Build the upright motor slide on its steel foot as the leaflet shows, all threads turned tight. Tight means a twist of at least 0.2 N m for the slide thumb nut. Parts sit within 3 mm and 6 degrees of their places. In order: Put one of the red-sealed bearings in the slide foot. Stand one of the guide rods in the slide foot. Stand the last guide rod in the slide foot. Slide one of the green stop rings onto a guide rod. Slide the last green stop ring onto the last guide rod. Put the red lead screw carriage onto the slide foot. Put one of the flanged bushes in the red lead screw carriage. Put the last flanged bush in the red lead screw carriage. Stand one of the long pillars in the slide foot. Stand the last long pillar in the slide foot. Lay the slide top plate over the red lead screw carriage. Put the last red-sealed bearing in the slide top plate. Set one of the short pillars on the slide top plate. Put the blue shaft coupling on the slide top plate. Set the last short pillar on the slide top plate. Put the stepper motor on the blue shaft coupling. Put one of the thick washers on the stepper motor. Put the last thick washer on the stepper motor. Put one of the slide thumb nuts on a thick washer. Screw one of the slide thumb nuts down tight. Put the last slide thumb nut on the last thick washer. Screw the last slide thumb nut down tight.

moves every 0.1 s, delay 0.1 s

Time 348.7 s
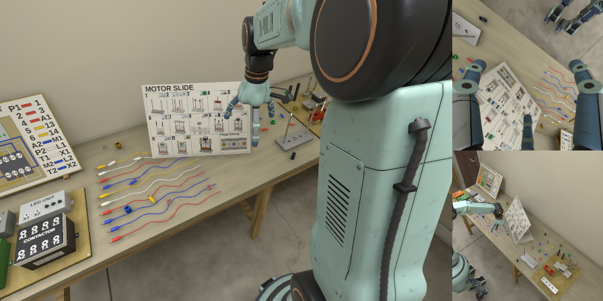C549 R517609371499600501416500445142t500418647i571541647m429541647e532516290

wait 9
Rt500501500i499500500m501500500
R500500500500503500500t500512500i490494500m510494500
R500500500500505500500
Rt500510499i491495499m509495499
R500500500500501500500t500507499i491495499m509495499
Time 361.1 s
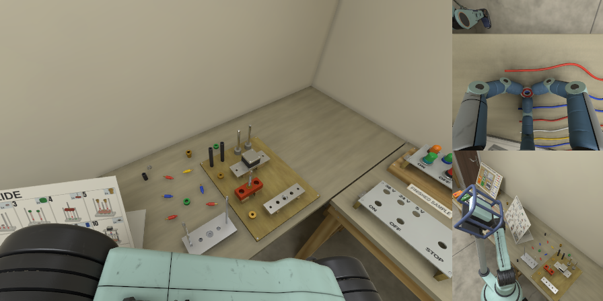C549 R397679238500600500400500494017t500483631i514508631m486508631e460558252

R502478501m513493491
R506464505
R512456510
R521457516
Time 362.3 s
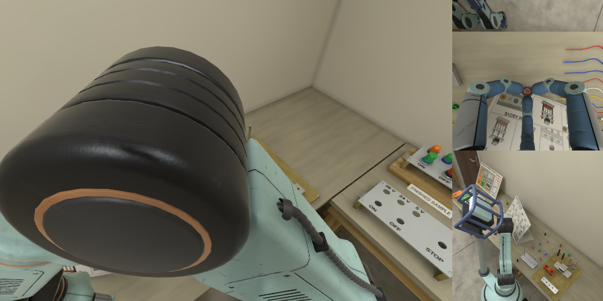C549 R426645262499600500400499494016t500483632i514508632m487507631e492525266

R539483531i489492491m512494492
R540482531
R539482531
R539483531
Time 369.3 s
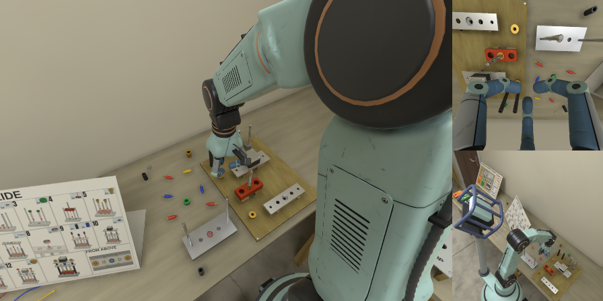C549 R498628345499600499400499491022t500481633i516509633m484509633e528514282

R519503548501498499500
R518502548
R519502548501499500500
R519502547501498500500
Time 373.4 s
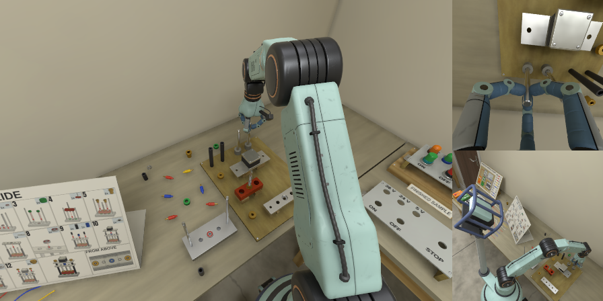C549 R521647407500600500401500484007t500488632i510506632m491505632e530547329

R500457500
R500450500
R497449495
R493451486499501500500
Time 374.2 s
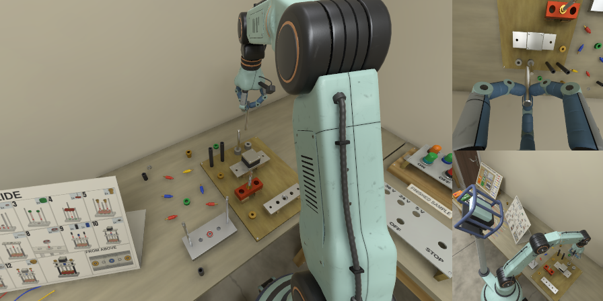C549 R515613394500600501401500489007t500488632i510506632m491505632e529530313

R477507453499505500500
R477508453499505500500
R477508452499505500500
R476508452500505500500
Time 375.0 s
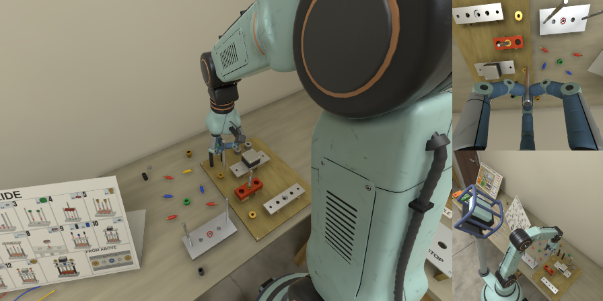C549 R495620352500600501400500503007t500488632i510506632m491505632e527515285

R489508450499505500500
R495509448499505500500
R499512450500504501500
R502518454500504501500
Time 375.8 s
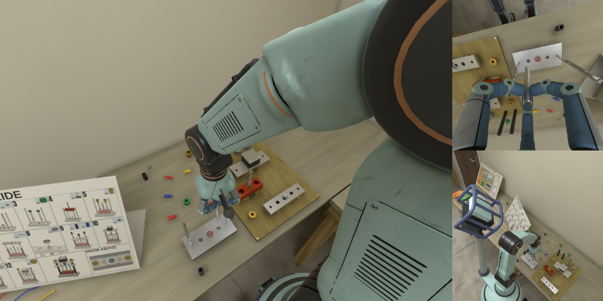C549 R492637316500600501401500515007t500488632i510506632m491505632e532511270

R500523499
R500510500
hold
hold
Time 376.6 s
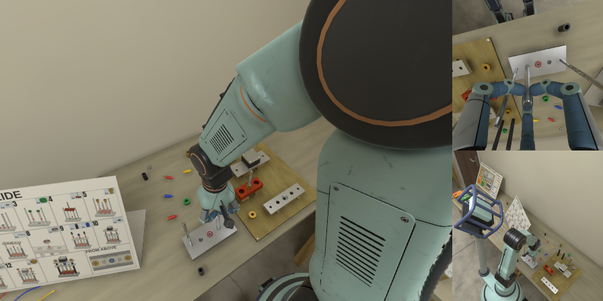C549 R492646315499600500401499515007t500488632i510506632m491505632e526513277

R500507500
R500505500
R500504500
hold
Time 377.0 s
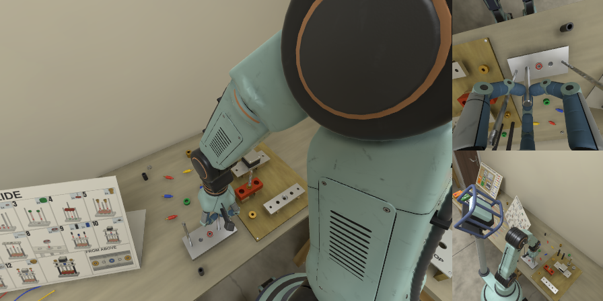C549 R492649315499600499401499515007t500488632i510506632m491505632e524514280

R500501500
hold
hold
R500503500
R500506500
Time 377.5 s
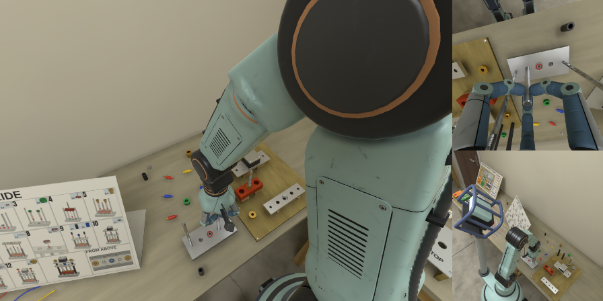C549 R492650315499600500401499515007t500488632i510506632m491505632e524514280

hold
R500501500m511493491
hold
hold
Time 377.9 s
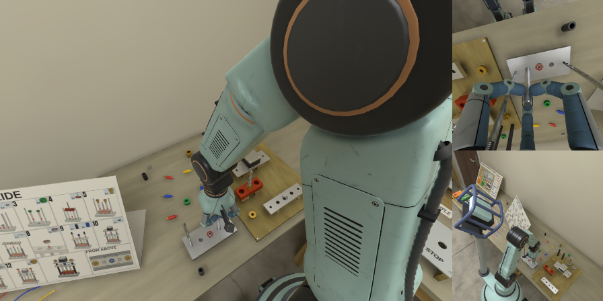C549 R492651315499600499401499515007t500488632i510506632m491505632e523515281

Rt500507496i491494493m509495494
Rt500502499i497498498m503498498
Rt500499500i501500500m499500500
Rt500497500i503502500m497502500
Rt500495500i504502500m496503500
Rt500494500i506503500m494504500
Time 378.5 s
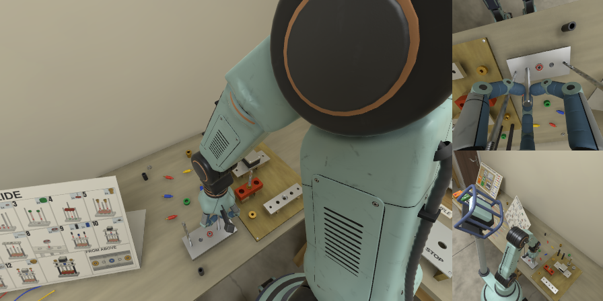C549 R492651315499600500401499515010t500486632i511506632m489506632e523515281

hold
Rt500498501m497502501
R500499500i501501501
R500494500
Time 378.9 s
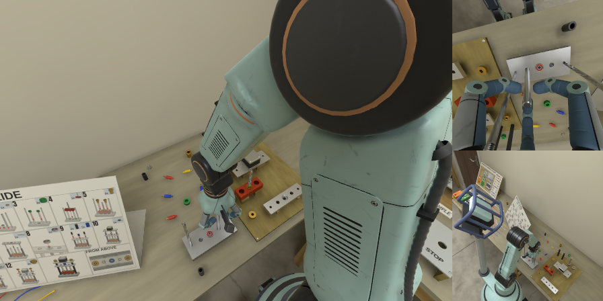C549 R492651315499600499401499515022t500481632i516509632m484509632e523515281

R500487500
R500476500
R500466502
R501459507500499500500
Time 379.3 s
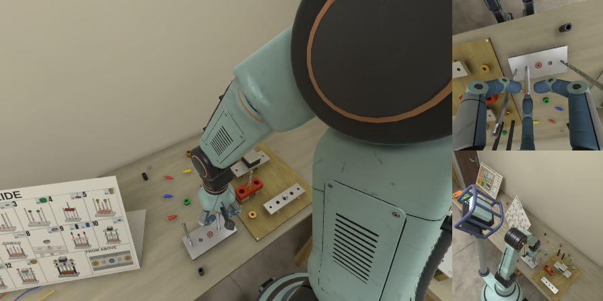C549 R492645315499600500401499515023t500481633i517510633m483510633e527513277

R503458515500498500500
R507470530500496500500
R510486544500494500500
R511497550500493499500
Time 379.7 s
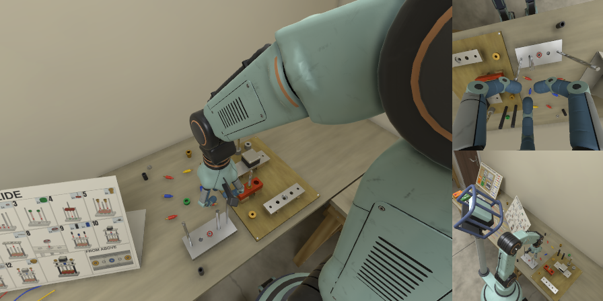C548 R493629323499600500401499511023t500481633i517510633m483510633e533510270

R511501551500493499500
R512502552500493500500
R512503551501492500500
R511503551501492499500
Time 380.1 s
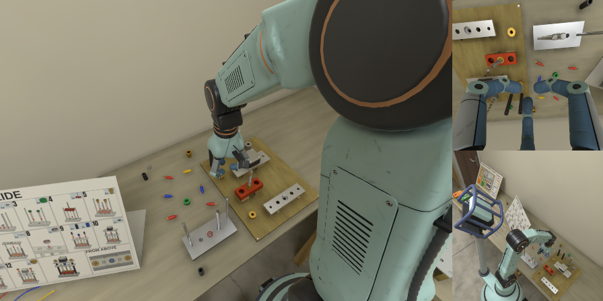C549 R498628345499600499400499501023t500481633i517510633m483510633e528514282

R511502551501493499500
R512503552501493500500
R512503551501493500500
R511502550501493499500
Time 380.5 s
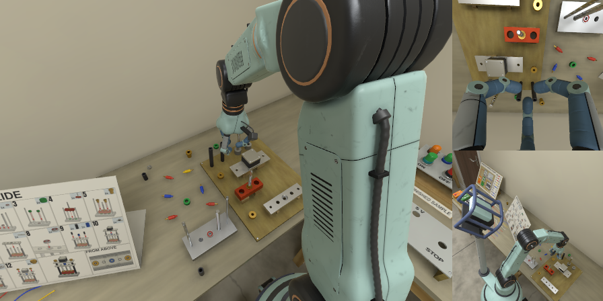C549 R503629367499600499401499489023t500481633i517510633m483510633e526521297

R511502550501493499500
R512504550501493500500
R511507548501493500500
R507514534501495500500
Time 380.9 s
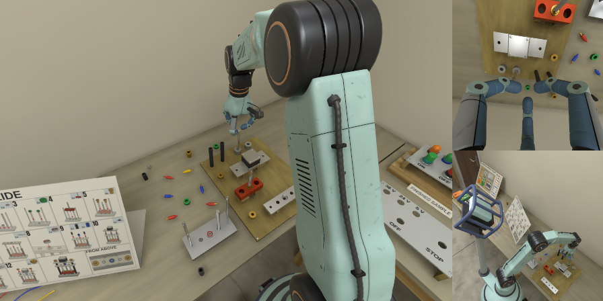C549 R508630389500600499402500479023t500481633i517510633m483510633e526531313

R504520518501497500500
R501515507
R500505501
hold
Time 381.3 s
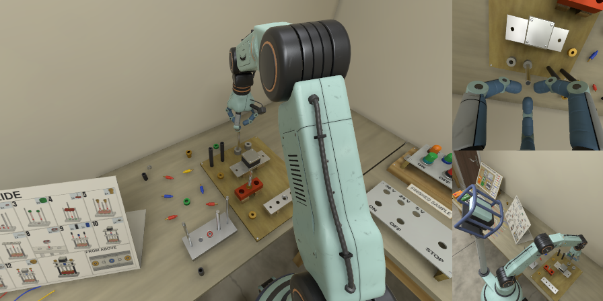C549 R510637399500600500404500473023t500481633i517510633m483510633e526539322

hold
hold
R499510501
R498519501
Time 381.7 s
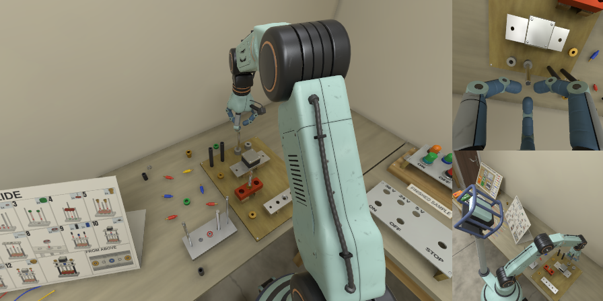C549 R510637399500600500404500473023t500481633i517510633m483510633e526539321

R498523501
R499523500
R500519500
R500514500
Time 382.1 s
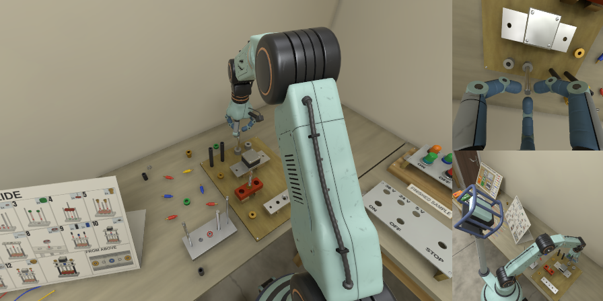C549 R510646400500600500404500473023t500481633i517510633m483510633e525542325

R500508500
hold
hold
hold
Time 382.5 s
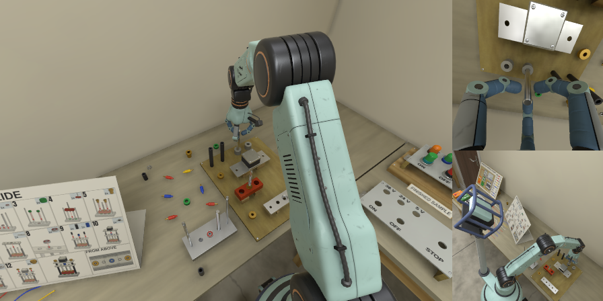C549 R510650400500600500404500473023t500481633i517510633m483510633e524544326

Rt500505500i495497500m504497500
hold
Rt500505500i495497500m504497500
Rt500504500i495497500m505498500
Rt500504500i495497500m505498500
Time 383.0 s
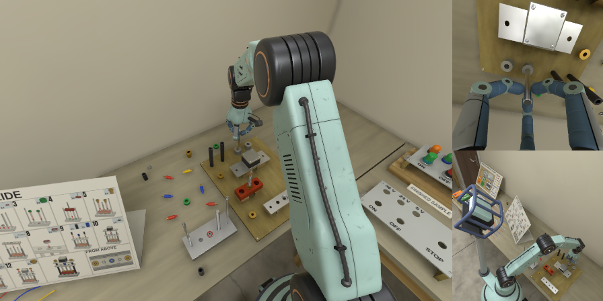C549 R510650400500600500404500473013t500486633i512507633m487507633e524544326

Rt500499500i500500499m505498500
Rt500502498i497498497m503498498
Rt500506496i491495493m507496494
Rt500508495i489494492m508495493
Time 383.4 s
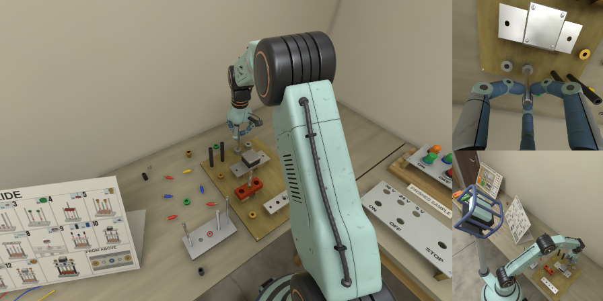C549 R510650400500600500404500473009t500486633i511506633m490506633e524544326

hold
R500496500i491494493
R500490500
R500481498
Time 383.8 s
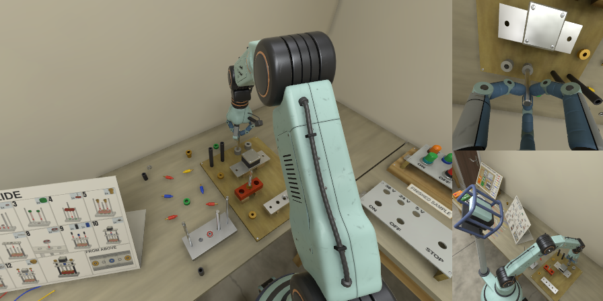C549 R510649400500600500404500473007t500488632i510506632m491505632e524544326

R499471495
R495468484t500507495i490493492m509495493
R489473469t500508494i489492491m510494491
R485481458t500509494i487491490m511494491
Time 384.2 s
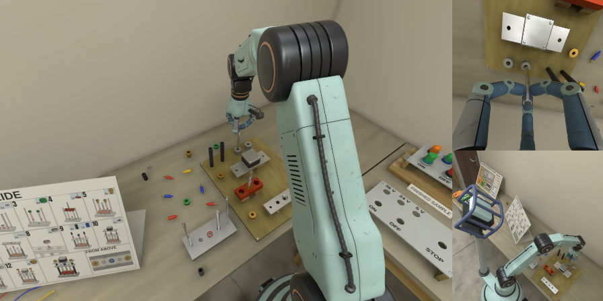C549 R509638396500600500404500473007t500488632i510506632m491505632e525537320

R483490453
R483495451i488491490
R483496452
R483496452
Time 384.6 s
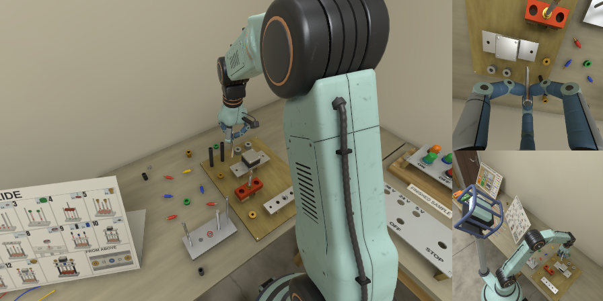C549 R502633377500600501404500473007t500488632i510506632m491505632e524526305

R483496451
R483496451
R483496451
R483497452
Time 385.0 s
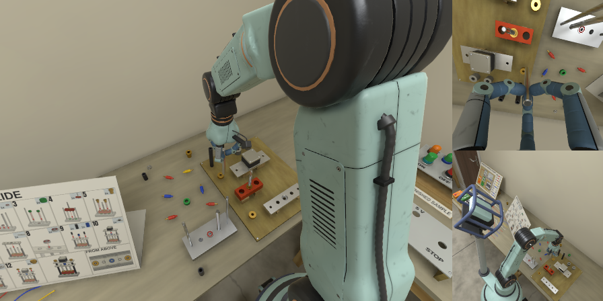C549 R495632355500600501404500474007t500488632i510506632m491505632e524518291

R483497452
R483496452
R483496451
R483498452
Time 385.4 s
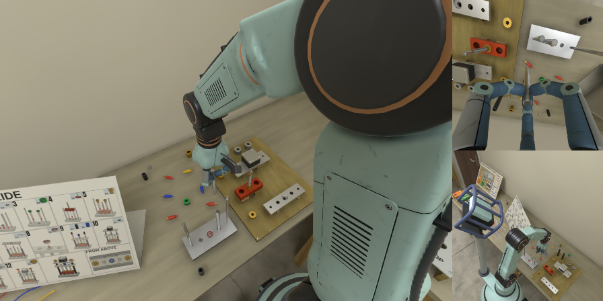C549 R487630334500600501404500474007t500488632i510506632m491505632e527513278

R483501453
R485510458
R488521466
R491529477
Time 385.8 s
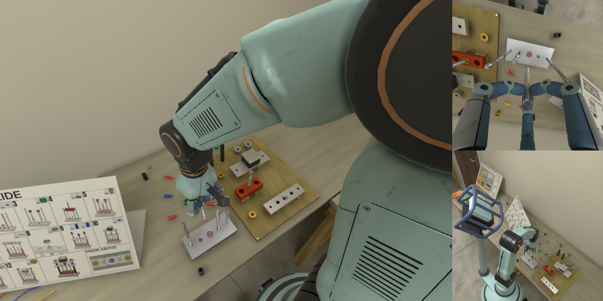C549 R481632313500600501404500474006t500488632i510506632m491505632e530511271

R494531488
R498524495
R500512498
hold
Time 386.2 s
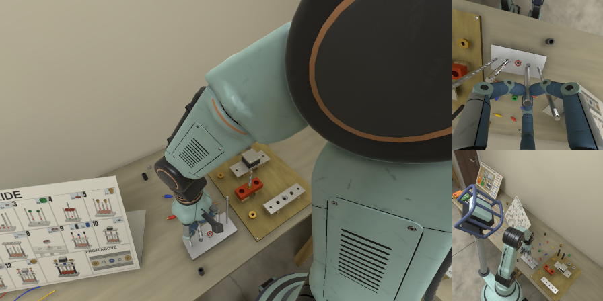C549 R478644306500600500404500474006t500488632i510506632m491505632e523513276

hold
hold
hold
R500504500499500500500i489490490
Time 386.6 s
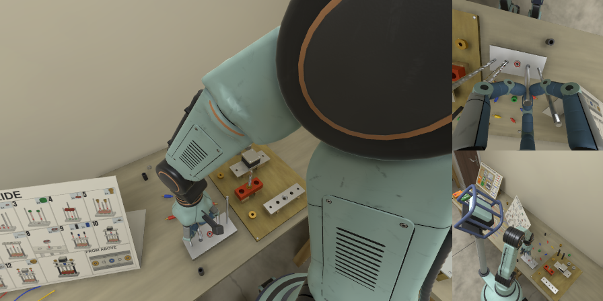C549 R478645306500600500404500474006t500488632i510506632m491505632e522514276

R500508500498500500500
R499508500
R499507500
R500506499
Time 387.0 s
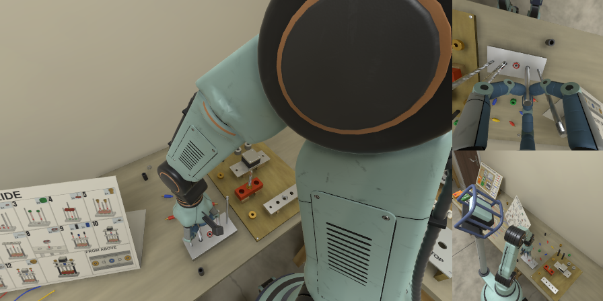C549 R478648306500600498404499474006t500488632i510506632m491505632e520515278

R500504499
R500502500
R500501500
hold
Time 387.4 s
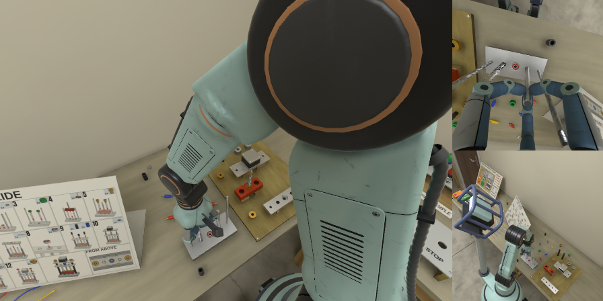C549 R478649306500600498404499474007t500488632i510506632m491505632e519515279

hold
R500503500
R500506500
hold
R500501500
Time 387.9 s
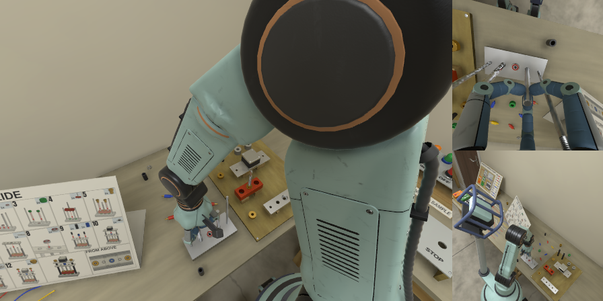C549 R478651306500600498404499474007t500488632i510506632m491505632e517516280

hold
hold
Rt500507495i491492493m508495493
Rt500502499i497497498m503498498
Rt500499500i501500500m499501500
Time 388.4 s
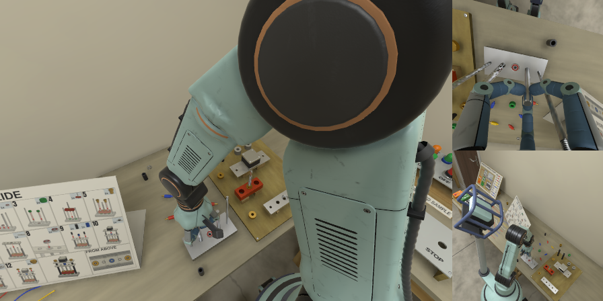C549 R478651306500600498404499474007t500488632i510505632m491505632e517516280

Rt500497500i503502500m497502500
Rt500495500i504503500m496503500
Rt500486501i512507499m488507500
Rt500490501i510506500
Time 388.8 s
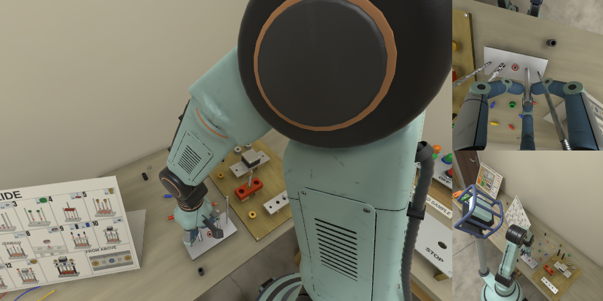C549 R478651306500600498404499474015t500483632i513508633m488507632e517516280

Rt500494500i507504500m493504501
hold
hold
R500499500
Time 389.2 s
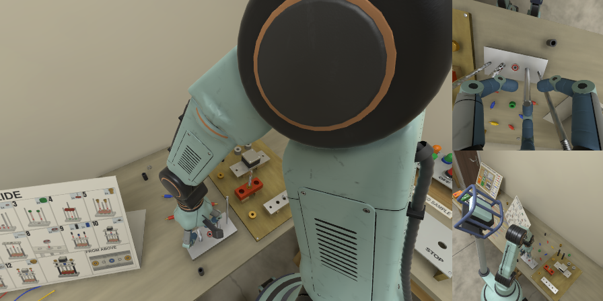C549 R478651306500600498404499474034t500475633i522513632m479512633e517516280

R500494500
R500487500
R500476500
R500466502
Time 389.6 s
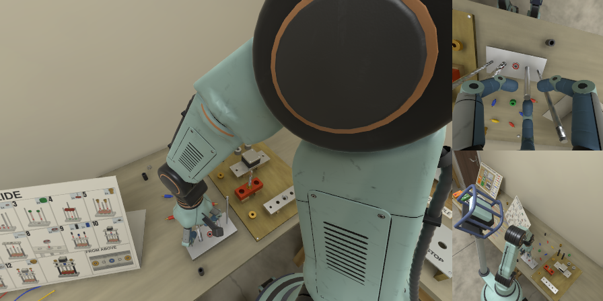C549 R478647306500600498404499474034t500475633i522513632m479512633e520515278

R497459507500504500500
R494459513500508499500
R491474521500513499500
R488493527500516500500
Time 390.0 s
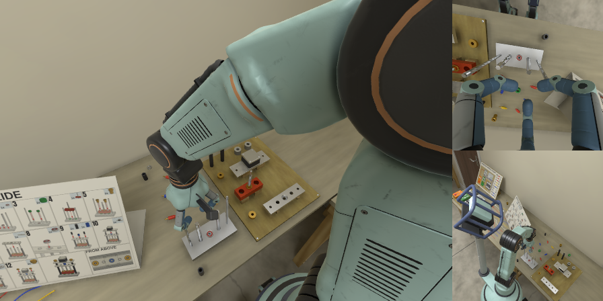C549 R476630310500600498402500482034t500475633i522513632m479512633e529511272

R487507529501518500500
R487515529501518499500
R488519528501518499500
R488521529501518500500
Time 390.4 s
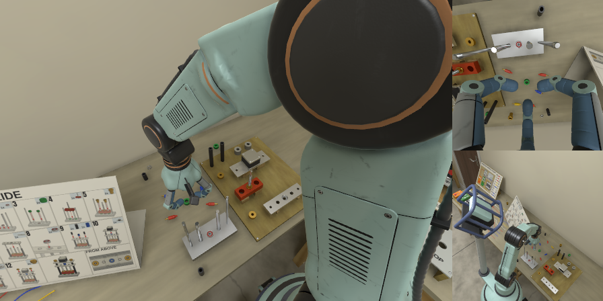C549 R471634323500600499400501509034t500475633i522513632m479512633e522514279

R488524529501518500500
R488528527501517500500
R489533524501515500500
R490538521501514501500
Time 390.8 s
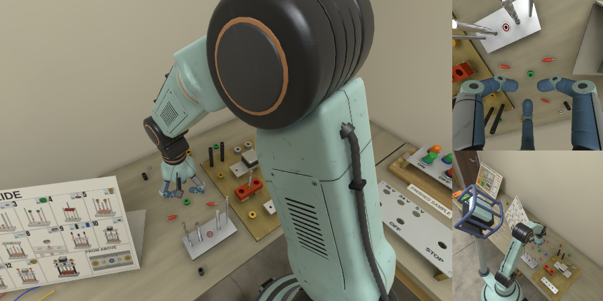C549 R465645335501600499406501535034t500475633i522513632m479512633e511522290

R493540516501510501500
R496539511501506500500
R498535505501503500500
R499529502
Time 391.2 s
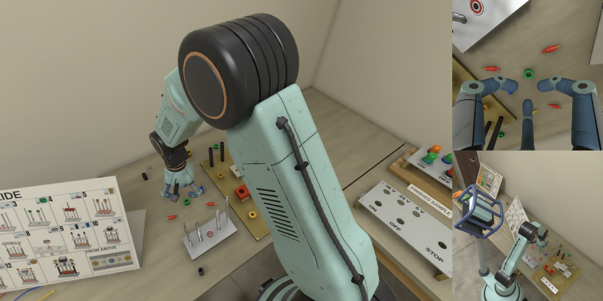C549 R463662341501600499412501547034t500475633i522513632m479512633e502532301

R500516500
R500505500
hold
hold
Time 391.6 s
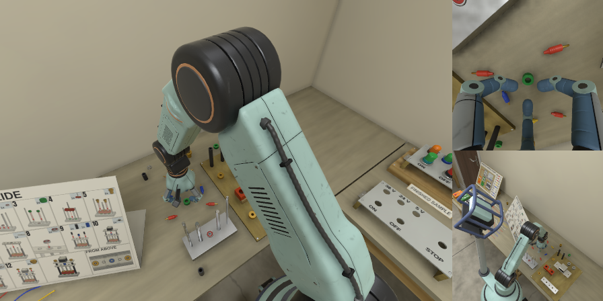C549 R462668341500600500412500547034t500475633i522513632m479512633e499536305

R500507499
R500515498
R500519498
R499518499
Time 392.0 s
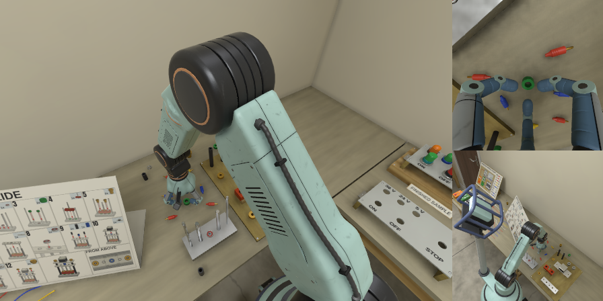C549 R462673341500600500412500547034t500475633i522513632m479512633e498538306

R500515500
R500511500
hold
R500501500
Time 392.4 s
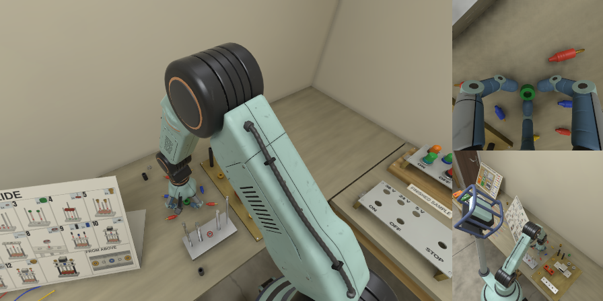C549 R462678341500600500412500547034t500475633i522512632m479512632e495542308

R500501500
Rm499500500
Rt500506500i496498500m504498500
hold
Rm504498500
Rt500503500i496498500m504498500
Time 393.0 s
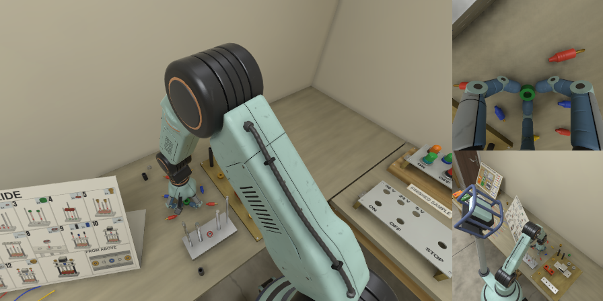C549 R462679341500600500412500547026t500480633i519511632m482511632e495542309

Rt500503500i496498500m504498500
Rt500503500m504498500
Rt500499500i500499500m500499500
Rt500501498i497498498m503498498
